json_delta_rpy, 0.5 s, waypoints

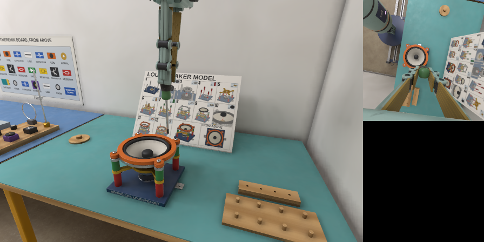R 589 -373 305, -1 6 -100, 100 4 -1, 31. Camera 95 -565 375, 89 27 -36, 30 -95 2

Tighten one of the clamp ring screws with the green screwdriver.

{"arm": {"position": {"x": 9.0, "y": 86.0, "z": -1.3}, "rotation": {"roll": 2.9, "pitch": -0.7, "yaw": 39.5}, "grip": 0.15}}
